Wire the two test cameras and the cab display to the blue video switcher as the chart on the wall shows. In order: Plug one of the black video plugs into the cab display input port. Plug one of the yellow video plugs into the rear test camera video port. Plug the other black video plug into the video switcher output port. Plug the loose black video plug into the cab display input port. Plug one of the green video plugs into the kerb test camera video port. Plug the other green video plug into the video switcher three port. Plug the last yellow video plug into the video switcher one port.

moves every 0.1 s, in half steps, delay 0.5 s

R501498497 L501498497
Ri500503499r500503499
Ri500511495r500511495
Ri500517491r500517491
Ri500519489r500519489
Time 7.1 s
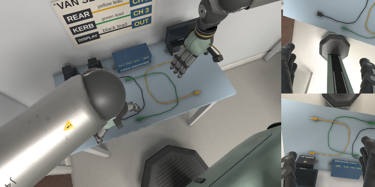C566 R542634341500600500416500446126t500425645i523574647m500574647r477574647e615543335 L476627283500600500585500553126t500576645i523426647m500426647r477426647e434538222

Ri500516489r500516489
Ri500512491r500512491
Ri500508493r500508493
Ri500505496r500505496
hold
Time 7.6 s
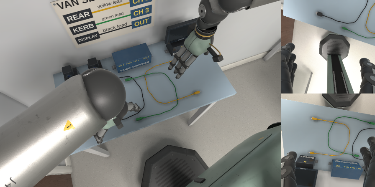C566 R542634341500600500416500446126t500425645i523586641m500574647r477586641e615543335 L476627283500600500585500553126t500576645i523426647m500426647r477426647e434538222

Li500498499r500498499
Li500490495r500490495
Li500486493r500486493
Li500480489r500480489
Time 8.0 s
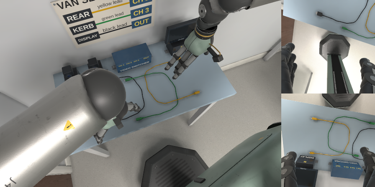C566 R542634341500600500416500446126t500424645i523601630m500574647r477601630e615543335 L476627283500600500585500553126t500576645i523426647m500426647r477426647e434538222

Li500485491r500485491
Li500487491r500487491
Li500491493r500491493
hold
hold
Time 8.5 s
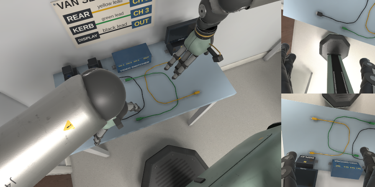C566 R542634341500600500416500446126t500424645i523603629m500574647r477603629e615543335 L476627283500600500585500553126t500576645i523415641m500426647r477415641e434538222

R479512488503492501500t500504500m500496500 L486514490499490498500t500496500m500504500
R449532473503478503500t500507500m500493500 L461538478497472497500t500493500m500507500
R419550460506468504500t500510500m500491500 L435560465494456496500t500490500m500510500
R402558454506462506500t500510500m500490500e401508515 L422572459491448492500t500489500m500510500
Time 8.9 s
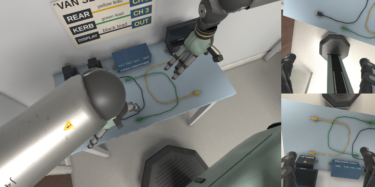C566 R542634341500600500416500446126t500424645i523603629m500574647r477603629e615543335 L476627283500600500585500553126t500576645i523399630m500426647r477399630e434538222

R398560450504458507500t500509500m500490500e396512510 L421576455493446492500t500491500m500510500
R403560451505458509500t500508499m500489499e397520508 L423574455496446493500t500492500m500510500
R405560450503460509500t500506499m500489499e396528504 L427572455496446493500t500494500m500511500
R405558452503460509500t500506500m500489500e398532499 L428572457495446491500t500494499m500511499
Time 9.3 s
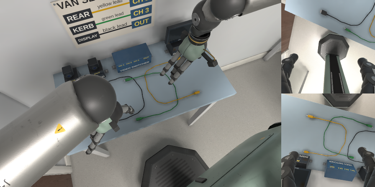C566 R535639338499600501422500437120t500430645i523603629m500568647r477603629e610543336 L471632280502600498577499564121t500570645i523398630m500432647r477398630e431541220

R404560455503458509500t500507500m500490498e401538494 L426574456495446491500t500494499m500511498
R400564454502458512500t500508500m500489494e402544487 L423576455497446491500t500493499m500511493
R400562454501458510500t500509500m500489489 L426574456499446492500t500492500m500511490
R404560455501458510500t500509498m500490486 L428570457501446491500t500491499m500510487e495578430
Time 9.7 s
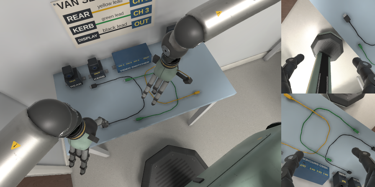C566 R512653327493600503445499416096t500440645i523603629m500555647r477603629e587546339 L453649271511599496544499590097t500560646i523398630m500445647r477398630e420556209

R405560457499458511500t500509495m500490490 L438562460500452494500t500491495m500510490e498572439
R403562457499458511500t500509492m500490495 L448552467501462496500t500491492m500510494e502556457
R403562457499460511500t500509490m500496499 L468532481501476497500t500491490m500510498e503532478
R403562459499460511500t500509488m500496500e426576462 Lt500491488m500505500
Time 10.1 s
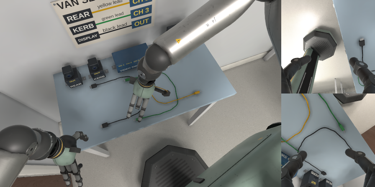C566 R490666316486599501473497404075t500448645i523603629m500540642r477603629e565553337 L436665263520598499505500600075t500553645i523398630m500460642r477398630e415571195

R410556461499462509500t500509491e442590471 Lt500490491m500505500
R430542469498472507500t500508495e455580475 Lt500491494
R457526481499482504500t500502501m500498499e469552479 Lt500493498m500503500
R484512491t500501503i500497503m500490496r500497503e485522488 Lt500494500
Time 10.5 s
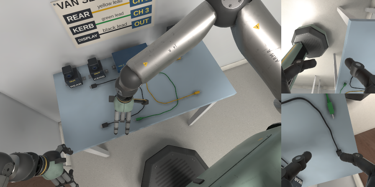C566 R469680305481598495504495400051t500459640i523603629m500528631r477603629e546565331 L423678255525597507472500596051t500541640i523398630m500473631r477398630e414586181

Rt500495502i500499500m500500499r500499500 Lt500493501
Rt500500498m500502501 Lt500496500i500500499m500503499r500500499
Rt500501498i500501499m500505502r500501499 Lt500494498i500502502m500509496r500502502
R503498501 L502498499t500499500i500498498m500499500r500498498
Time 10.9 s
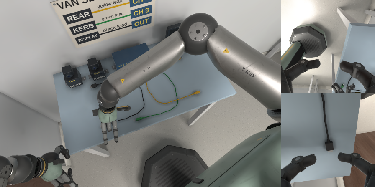C566 R451691297478597488528494404038t500470629i523603629m500525631r477603629e533581324 L422679255525597508470500595034t500530628i523398630m500478631r477398630e415588179

Rt500502499 Lt500499500m500497501
R504496501t500505499m500497499 L504496499t500500501
Rt500504500m500501500
Rm500501500
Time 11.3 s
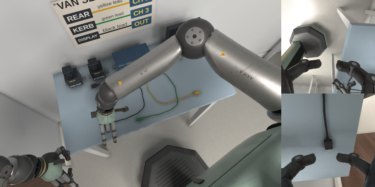C566 R450692296477597487530495405037t500468630i523599632m500523630r477599632e531583323 L422679255525597508470500595025t500524629i523400631m500481630r477400631e415588180

Rt500501500i500502498r500502498
hold
R502504499
R501524496500498500500e496528499
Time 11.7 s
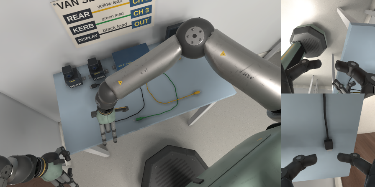C566 R450692296477597487530495405034t500472629i523601631m500524630r477601631e531583323 L422679255525597508470500595024t500522629i523400631m500480630r477400631e415588180

R499542492500494500500e490548495
R497548492500494500500e489554493
R499542496501496502500e494548496
R502534499e496540499
R504522501e496528499
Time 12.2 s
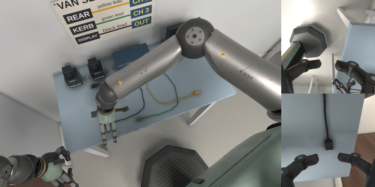C566 R450694296477597487531495405034t500473629i523601631m500525630r477601631e531585323 L422679255525597508470500595025t500522629i523400631m500480630r477400631e415588179

R504510501500500500500e495516498
Rt500501502i500502498m500498501r500502498e497512497
Rt500504502m500495501
Rt500508502m500492501
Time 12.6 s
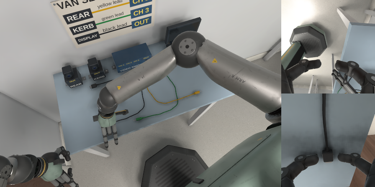C566 R449703295477596486534495406034t500473629i523601631m500525630r477601631e530594323 L422679255525597508470500595025t500522629i523400631m500480630r477400631e415588179

Rt500510501m500490500
Rt500509501m500490500
Rt500507501m500496500
Rt500498499i500502498m500494497r500502498
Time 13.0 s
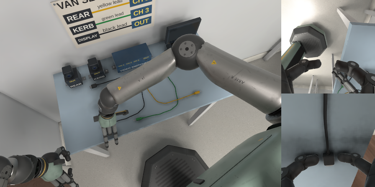C566 R449704295477596487534495406032t500475628i523600631m500524630r477600631e530596323 L423679255525597508470500595025t500522629i523400631m500480630r477400631e415588180

Rt500505496i500499501m500483490r500499501
Rt500511492i500496503m500475482r500496503
Rt500513492i500494505m500476483r500494505
Rt500516492i500493505m500474483r500493505
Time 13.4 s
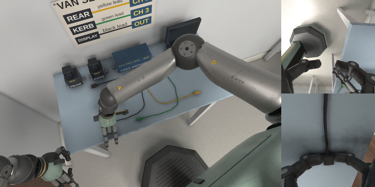C566 R449704296477596487534496406017t500482628i523600632m500517631r477600632e530596323 L423679255525597508470500595025t500522629i523400631m500480630r477400631e415588180

Ri500493505r500493505
hold
Ri500494504m500473482r500494504
hold
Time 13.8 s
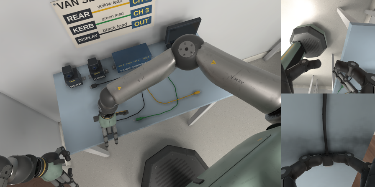C566 R449704295477596487534495406016t500481627i523597634m500515629r477597634e530597323 L422679255525597508470500595025t500522629i523400631m500480630r477400631e415588180

hold
R508466497500508500500
R515426499500516500500
R535404509498524501500
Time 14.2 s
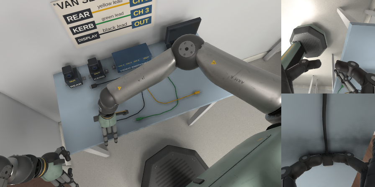C566 R449704295477596487534495406015t500481627i523590639m500515629r477590639e530597323 L423679255525597508470500595025t500522629i523400631m500480630r477400631e415588179

R562410521498528501500t500515492i500499500m500476483r500499500
R589436533500532500500t500516491m500474481e571452558
R606468538500532500500i500499501r500499501e580470559
R616486543497532499500i500497502r500497502e588484559
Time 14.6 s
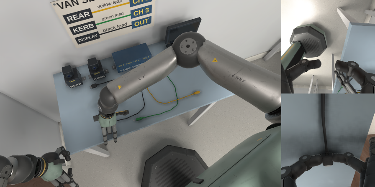C566 R449699295476596488530495405015t500481627i523586642m500514630r477586642e531595324 L422679255525597508470500595025t500522629i523400631m500480630r477400631e415589179

R614494543497532499500i500498501r500498501
R614498541500532500500i500502499r500502499
R614496541500532500500t500515492i500501499m500475482r500501499
R615496541500532500500t500511494i500499500m500480487r500499500e598496534
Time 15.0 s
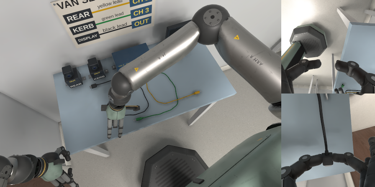C566 R464684301474596493509495401015t500481627i523585642m500514630r477585642e543583335 L423679255525597508470500595025t500522629i523400631m500480630r477400631e415588179

R616496543499532498500t500508497i500499500m500485492r500499500e600494527
R614496543499530498500t500507498i500498501m500487493r500498501e604494519
R614498543500532500500t500507497i500497501r500497501e610496513
R614496541500532500500e614500505
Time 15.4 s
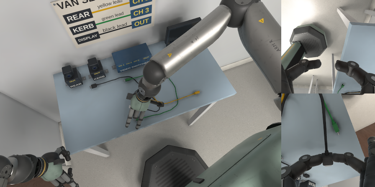C566 R488682311473596499485495401015t500481627i523585642m500514630r477585642e563581347 L422679255525597508470500595025t500522629i523400631m500480630r477400631e415588179

R612496542500532500500e618504498
R612498544500532500500i500497501r500497501e623506487
R607496548500532500500
R595498562499532498500
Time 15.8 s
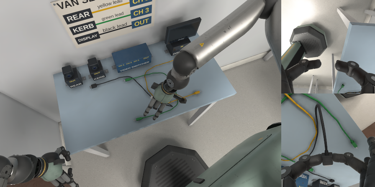C566 R513682322474596506462495408015t500481628i523583643m500514630r477583643e586580353 L422679255525597508470500595025t500522629i523400631m500480630r477400631e415588179

R582502580499530498500
R563504597500532500500
R544506610500532500500e544508481
R530506617500532500500e513502494
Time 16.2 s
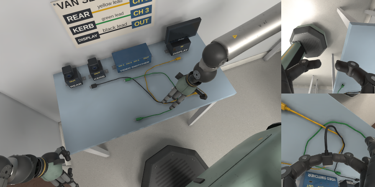C566 R537681332475596512440495420015t500481628i523579645m500514630r477579645e613580352 L423679255525597508470500595025t500522629i523400631m500480630r477400631e415589179

R519510618502532499500e493502504
R513524612502532499500t500508496m500486491e471504514
R508536603502530499500
R501546578502524499500t500510495m500483489
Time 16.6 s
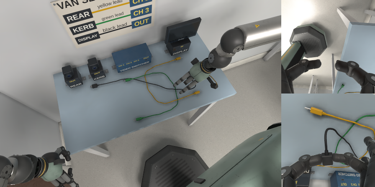C566 R553682351479596517423494437015t500481628i523578645m500514630r477578645e636585345 L423679255525597508470500595025t500522629i523400631m500480630r477400631e415589179

R497546547502518499500t500512494m500481487
R498530520t500513493m500478485
R499508503t500515492m500476483
hold
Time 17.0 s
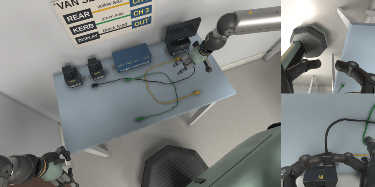C566 R557686376484596521410495457015t500481628i523578645m500514630r477578645e636585345 L423679255525597508470500595025t500522629i523400631m500480630r477400631e415588180

Rt500511494i500497501m500481488r500497501
Rt500507497i500496502m500486492
Ri500498501m500487493r500498501
Ri500501500r500501500
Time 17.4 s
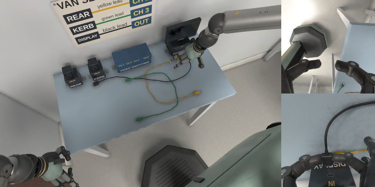C566 R556694386487596523406495467015t500481628i523578645m500514630r477578645e629589348 L423679255525597508470500595025t500522629i523400631m500480630r477400631e415589179

R501498496
hold
hold
hold
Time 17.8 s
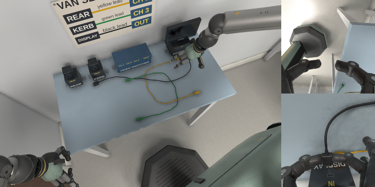C566 R556694385487596523406495466015t500481628i523575646m500514630r477575646e629589348 L423679255525597508470500595025t500522629i523400631m500480630r477400631e415589179

hold
hold
R495498516
R488498532501500497500
R486500534501500496500
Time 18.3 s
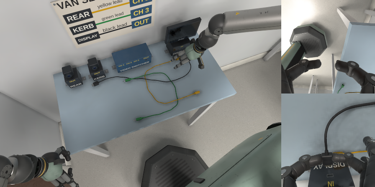C566 R556694385487596523406495466015t500481628i523577646m500514630r477577646e630589348 L423679255525597508470500595025t500522629i523400631m500480630r477400631e415589179

R487498530
R491498522
R497498516
R501498508
hold
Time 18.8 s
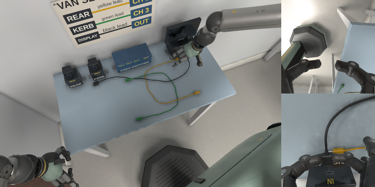C566 R554694389488596523406496466015t500481628i523577646m500514630r477577646e627589349 L423679255525597508470500595025t500522629i523400631m500480630r477400631e415589179

hold
hold
R498498501497500499500
R498498505497498497500
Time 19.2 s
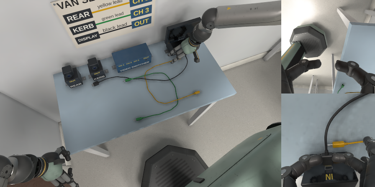C566 R553694394489597523406497467015t500481628i523577646m500514630r477577646e622589351 L423679255525597508470500595025t500522629i523400631m500480630r477400631e415589179

R496498508497498497500
R498498507
R498498507
R499498509
R499498509t500508496i500501499m500486491r500501500
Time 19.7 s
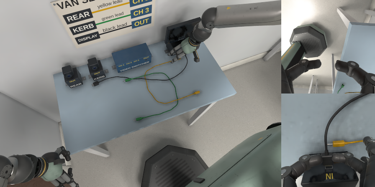C566 R552694395489597522406497466015t500481628i523577646m500514630r477577646e621589351 L423679255525597508470500595025t500522629i523400631m500480630r477400631e415589179

Rt500510495m500483489
Rt500511494m500480487
R499498504t500513493m500478485
Rt500516491m500475481
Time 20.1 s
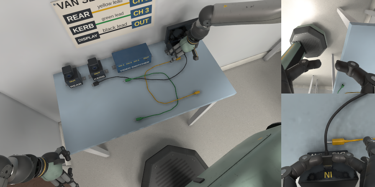C566 R551694396490597521406498466015t500481628i523577646m500514630r477577646e619589352 L423679255525597508470500595025t500522629i523400631m500480630r477400631e415589179

R497498510503502501500m500474480
R495498516
R494496519503500501500e484494503
R493496522
R495496521
R496496514
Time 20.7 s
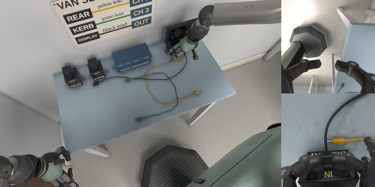C566 R551694396490597521406498466015t500481628i523577645m500514630r477578645e619589352 L423679255525597508470500595025t500522629i523400631m500480630r477400631e415589179

hold
hold
R497496510
R499498504t500512493m500479486
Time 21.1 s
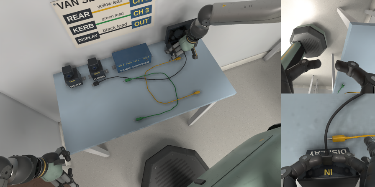C566 R551694398490597522406498466015t500481628i523577645m500514630r477578645e617588352 L423679255525597508470500595025t500522629i523400631m500480630r477400631e415588180

R500498500t500504498m500492496
R501500497t500499500m500499500
Rm500501500
Rt500499500
Rt500499500m500501500
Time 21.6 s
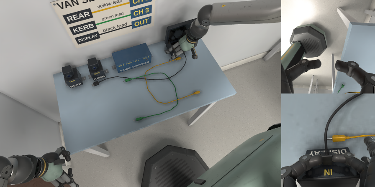C566 R551694398490597522406498466015t500481628i523577645m500514630r477578645e617588352 L423679255525597508470500595025t500522629i523400631m500480630r477400631e415588180

Rt500497500i500502499m500503500r500502499
Rt500494501i500509495m500508500r500509495
R501498497t500494502i500514493m500507500r500514492
Rt500497501i500518489m500504500r500518488
Rt500501500i500514491r500513491
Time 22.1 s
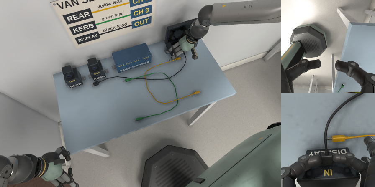C566 R551694398490597522406498466019t500479628i523577645m500516630r477578645e618588352 L423679255525597508470500595025t500522629i523400631m500480630r477400631e415588179

Ri500510492r500511492
Ri500506495
R505480490i500504497r500504497
R509448476
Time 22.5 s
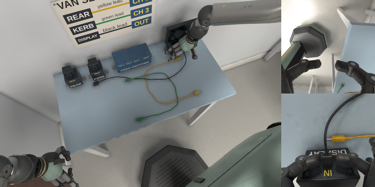C566 R551695398490597522406498466030t500474629i523588640m500522631r477588640e618588352 L423679255525597508470500595025t500522629i523400631m500480630r477400631e415588179

R516422454i500501499
R523416433502500499500
R528420416t500496500m500504500e553466475
R530430409t500494500m500505500e548472475
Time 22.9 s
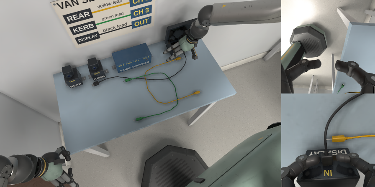C566 R551694398490597522406498466029t500476628i523601631m500523631r477602630e618588352 L423679255525597508470500595025t500522629i523400631m500480630r477400631e415588179

R530444414499500498500i500503498e541480477
R526458428
R517472450i500504497
R509488476i500502498m500501500
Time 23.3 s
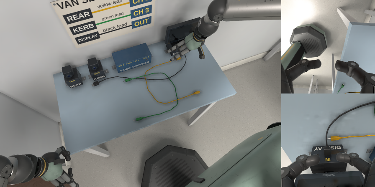C566 R555678387490597524406499466029t500476629i523600632m500523631r477602630e627583349 L423679255525597508470500595025t500522629i523400631m500480630r477400631e415588179

hold
hold
Ri500502498
R501498497i500503497 B502500495
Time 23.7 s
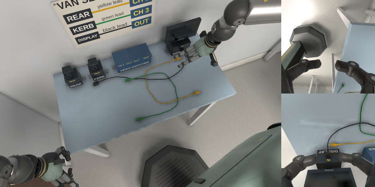C566 R561666370491596525406500466039t500471628i523601630m500527631r477602630e637578343 L423679255525597508470500595025t500522629i523400631m500480630r477400631e415588179

B507501482
B513502464
R501502504500500500500 B518502450
R501502504 B521501443
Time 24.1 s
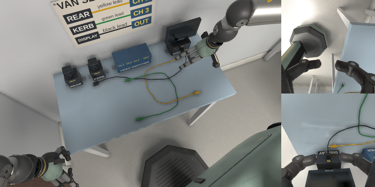C566 R561666369491597524406500466040t500470628i523600631m500528631r477602630e639578343 L423679255525597508470500595025t500522629i523400631m500480630r477400631e415588180

B521501446
B516502457
B510501472
hold
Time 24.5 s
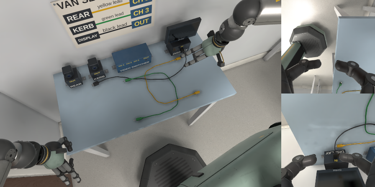C566 R569665371493597525404500473041t500470628i523600631m500528631r477602630e643578340 L423679268525597506477500597025t500522629i523400631m500480630r477400631e411588189

hold
hold
hold
hold
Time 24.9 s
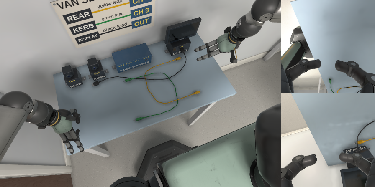C566 R587666375497597525401500487041t500470628i523600631m500528631r477602630e656578332 L427679295526597502492500600025t500522629i523400631m500480630r477400631e403588220

hold
hold
hold
R501498497 L539500510500498500500
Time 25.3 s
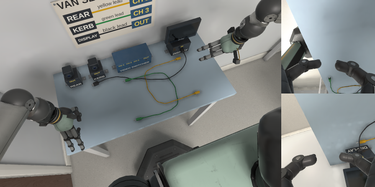C566 R588665374497597526401500488041t500470628i523600631m500528631r477602630e657578331 L427679295526597502493500600025t500522629i523400631m500480630r477400631e402588223

L578502524500496500500
L602502533498496501500
L611502534498494501500
L617502534500494500500e511480587
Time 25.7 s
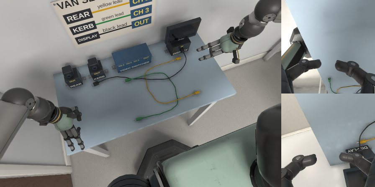C566 R588666374497597525401500488041t500470628i523600631m500528631r477602630e657578331 L427679295526597502493500600025t500522629i523400631m500480630r477400631e402588223

L613504533502494499500e516480590
L613504533502494499500e523484598
L615502534499494498500
L615502534499496498500
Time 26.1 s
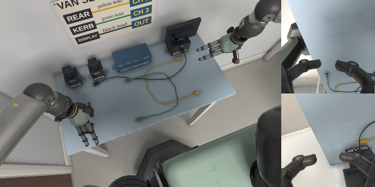C566 R588666374497597526401500488041t500470628i523600631m500528631r477602630e657578331 L447680301525597501489501599025t500522629i523400631m500480630r477400631e403586235

L617504534500496500500
L615502534500494500500e556498608
L615502534501494497500e567500602
L613502533501494497500e573504595
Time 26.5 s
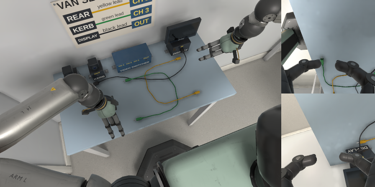C566 R588666374497597526401500488041t500470628i523600631m500528631r477602630e657578331 L469681308525597502485501599025t500522629i523400631m500480630r477400631e406583251

L613502533500494500500e581510593
L614502535500494500500e587512586
L615504532499494498500e592512576
L615502532499494498500e597512568
